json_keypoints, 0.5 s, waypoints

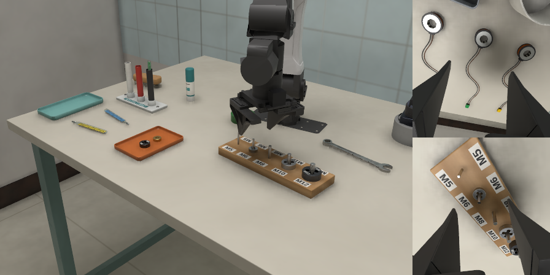R 282 -279 77, -1 0 -100, -82 57 0, 65. L 397 294 115, -1 3 -100, 2 100 3, 75. Camera 1066 113 491, -75 -49 -45, -54 84 -2
{"right": {"points": [283.3, -278.9, 196.6, 317.2, -303.9, 76.4, 247.4, -254.9, 76.8]}, "left": {"points": [398.3, 291.1, 235.3, 398.0, 341.6, 116.6, 396.2, 246.7, 114.1]}}

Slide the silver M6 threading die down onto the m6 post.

{"right": {"points": [286.7, -278.1, 258.3, 328.1, -305.0, 139.1, 250.4, -250.5, 137.6]}, "left": {"points": [398.3, 290.9, 235.3, 398.1, 341.4, 116.6, 396.2, 246.5, 114.2]}}
